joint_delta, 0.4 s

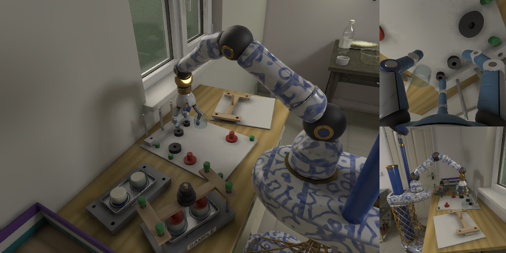R joints -4 48 -26 82 23 55 -36, 587 -119 110, -1 0 -100, 99 14 -1, 86, tips 0 -51 147, 44 25 146, -44 25 147. Torso joints 594. Base. Camera 103 690 744, 41 -71 -58, -88 -47 -5

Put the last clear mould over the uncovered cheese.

R613546513431501515422501t500500500i499501500m500500500 B500500500
